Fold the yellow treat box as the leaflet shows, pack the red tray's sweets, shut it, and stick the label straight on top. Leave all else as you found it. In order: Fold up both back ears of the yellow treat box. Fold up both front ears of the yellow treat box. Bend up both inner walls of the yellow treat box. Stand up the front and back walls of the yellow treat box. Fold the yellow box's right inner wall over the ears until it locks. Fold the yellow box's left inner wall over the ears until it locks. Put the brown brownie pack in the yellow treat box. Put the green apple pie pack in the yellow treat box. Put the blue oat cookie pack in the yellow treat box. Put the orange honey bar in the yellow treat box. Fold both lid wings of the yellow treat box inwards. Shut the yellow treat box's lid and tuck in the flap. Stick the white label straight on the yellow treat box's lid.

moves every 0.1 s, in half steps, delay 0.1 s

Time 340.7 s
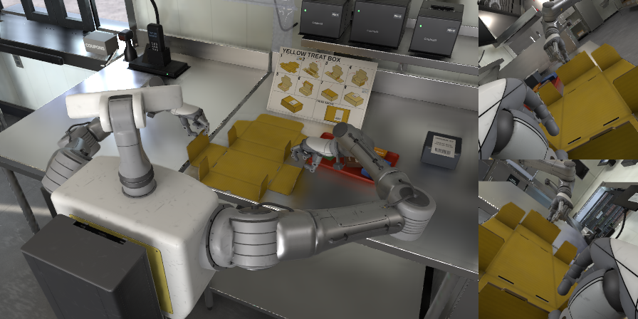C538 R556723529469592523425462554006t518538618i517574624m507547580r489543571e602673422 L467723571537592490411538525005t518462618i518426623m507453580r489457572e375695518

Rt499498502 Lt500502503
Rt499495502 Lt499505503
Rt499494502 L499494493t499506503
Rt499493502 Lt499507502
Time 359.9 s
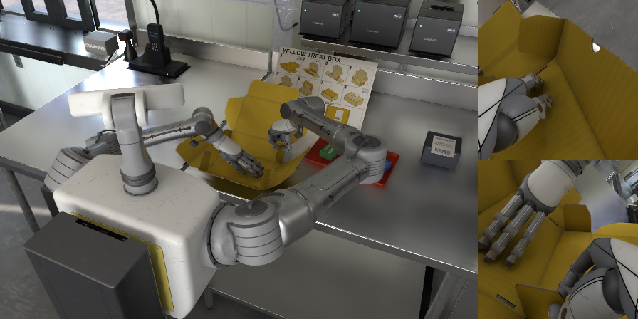C538 R541725551512599510413505549000t518542622i520557624m507548567r489546560e584658454 L496745544502600506408500538039t530395601i529345604m509334610r481343605e392700520

R481522458t501509496 Lm497521519
R485524465 Lm497521519
R490520477t501509496 Lm497522519
R495512488t500509497 Lm496522519
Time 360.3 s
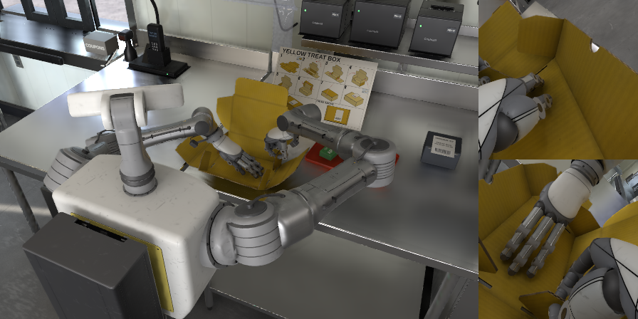C538 R537728544512599510413505549000t518542622i520557624m507548567r489546560e588657449 L496745544502600506408500539039t530395601i529345604m507334610r481343605e392700520

Rt500509497
Rt500509497i502490494
Rt500510496i502489493m500500501 Lm496522519
R500510494500496500500t501516493i503483489r500500501
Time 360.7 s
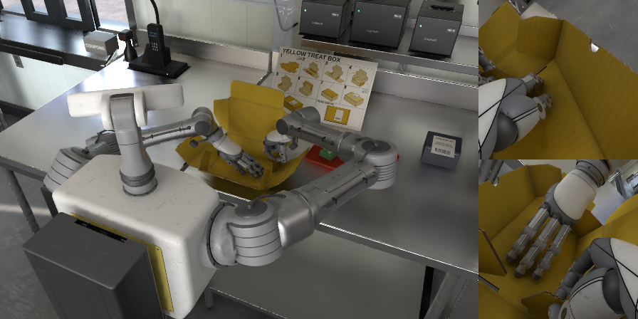C538 R537728542511599510413505549000t518542622i519556624m507548567r489546560e588658449 L496745544503600506408500539039t530395601i529345604m506334610r481343605e392700520

R500518492501492499500t502520491i505480487 Lm496522519
R499522487503490497500t502520491 Lm495521519
R499524490503490497500t502520491i504480487 L494514503
R500522494t502520491r500500499 L481488512504498510500
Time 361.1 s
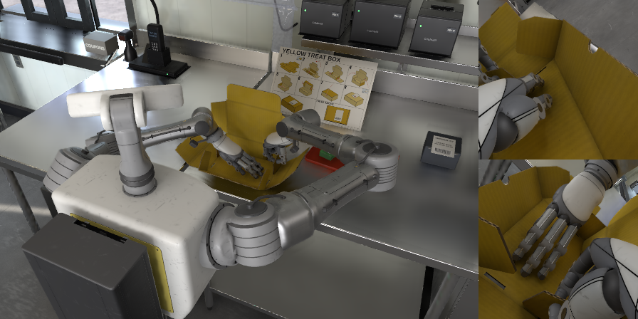C538 R537730541512598513411505545000t518543622i520556623m507548568r489546561e589659448 L496745544502600506408500539039t530395601i529345604m505334610r481343605e392700520

Rt501520491 L462452521505498506500
Rt501520491 L448422526506496497500m498521516
R502518496499498499500t502521491i504481488 L442406520506496489500m500507505
Rt502521491 L436410513505496482500m502485487
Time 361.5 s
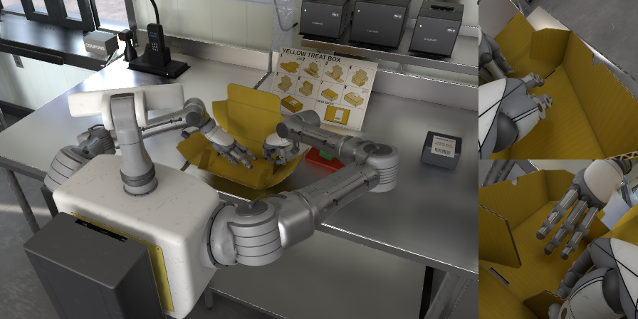C538 R536731541512598514410505544000t518542621i520556623m507548568r489546560e589659448 L488734548505599509408502538028t530395601i529345604m502356629r481343605e386696521

Rt502521491 L427418506507496478500m503481484
Rt502521491 L415442502511496474500m503483485
Rt502521491 L405466497517494471500i500500501m501492492
Rt502521491 L398490495518492470500
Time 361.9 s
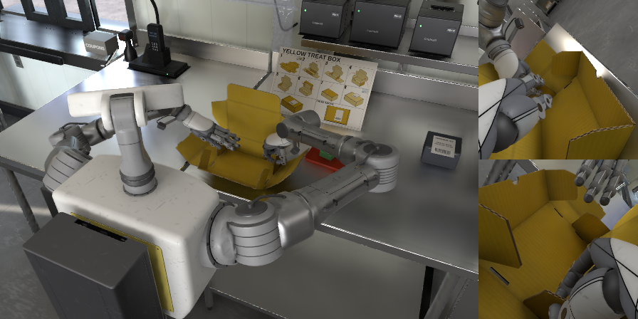C538 R536731541512598514410505543000t518542621i520556623m507548568r489546560e589659447 L474719549522596516408515536038t530395601i529345604m505336612r481343605e367691517

Rt502521491 L398508492520492471500
Rt502521491 L411536497518494475500
Rt502521491 L430560504515494481500
Rt502521491 L459552508508496488500
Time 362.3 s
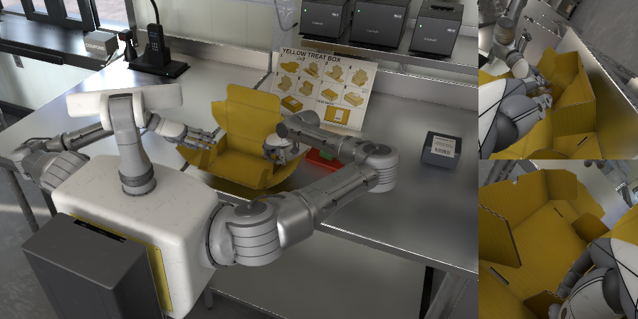C538 R536730541512598515410505543000t518542621i520556623m507548568r489546560e589660447 L455723549539587530411528535039t530395601i529345605m504335610r481343605e344694499

Rt502521491 L484524503504498496500
Rt502521491
Rt502521491
Rt502521491 L500500500
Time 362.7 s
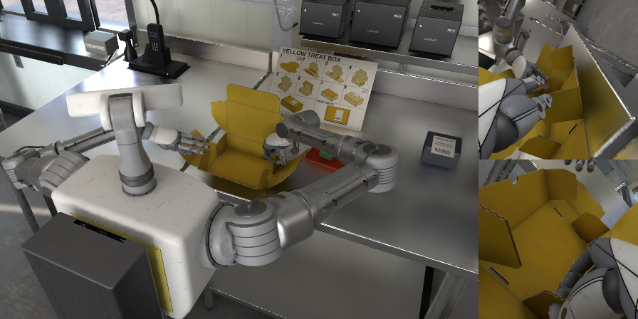C538 R536731541512598514410505543000t518542621i520556623m507548568r489546560e589660448 L452728550542585533411530534039t530395601i529345605m504335610r481343605e340697493

Rt502521491 L500502508500502500500
Rt502521491 L501506516500504500500
Rt502521491 L503516516500504500500
Rt502521491 L504526510
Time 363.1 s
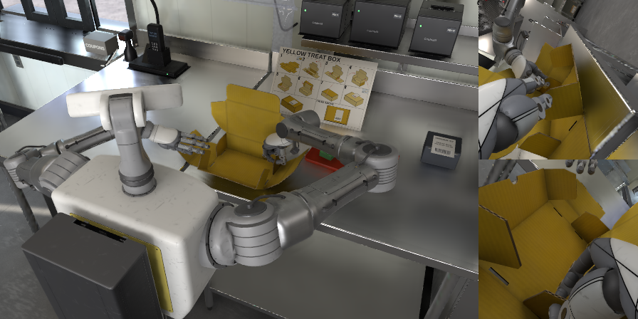C538 R536731541512598514410505543000t518542621i520556623m507548568r489546560e589660448 L452728552542585532412530536039t530395601i529345605m504335610r481343605e340697494

Rt502521491 L505524509497502500500
Rt502521491 L507514510496502501500i500499499
Rt502521491 L512508513490504504500i500500499
Rt502521491 L516506518484504506500i500501501m501500500
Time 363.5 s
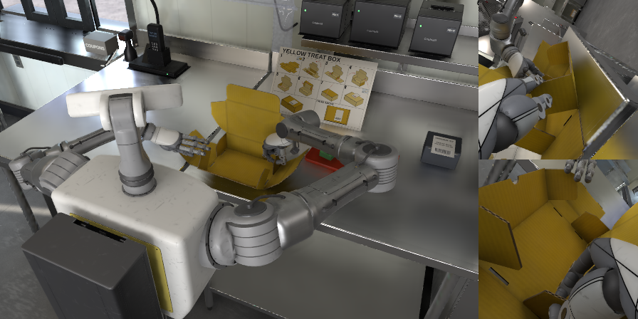C538 R536731541512598514410505543000t518542621i520556623m507548568r489546560e589660448 L452732554543585529413532537041t530395601i529342601m504334610r481343605e343700495

Rt502521491 L517506522481506506500
Rt502521491 L517506522481506509500i501503504
Rt502521491 L519508521481506509500i501504504
Rt502521491 L519512521481506509500i501504504
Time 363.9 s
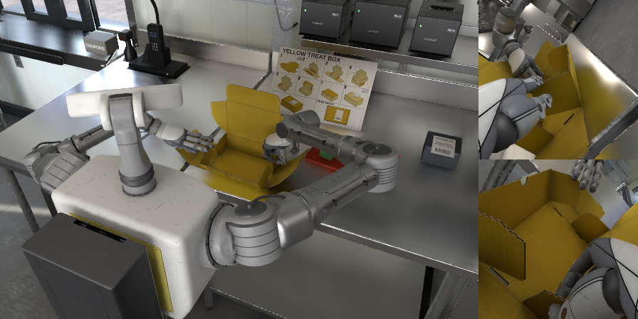C538 R536731541512598514410505543000t518542621i520556623m507548568r489546560e589660448 L456733558541590515413534537040t530395601i528342602m505334610r481343605e350699501

Rt502521491 L520514519483506508500i501505504
Rt502521491 L520516519483506508500i501505504
Rt502521491 L522518518483506510500i502504502
Rt502521491 L519522518483506510500i502504503
